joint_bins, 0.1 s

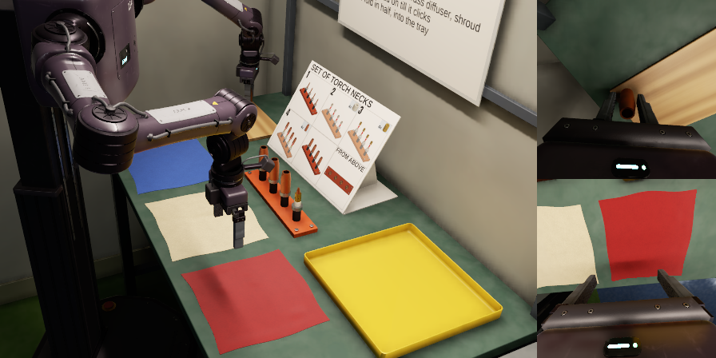R joints 79 60 -94 115 -80 -11 115, 400 -242 161, 0 0 -100, 49 -87 0, 110. L joints 75 74 -123 52 -47 23 73, 346 671 41, 0 -1 -100, -10 -99 1, 38. Torso joints 847. Base. Camera 550 -1287 970, -5 84 -54, 100 8 3

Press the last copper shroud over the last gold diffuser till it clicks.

128 128 128 128 128 128 128 255 127 127 128 127 129 128 128 87 128 128 128 128
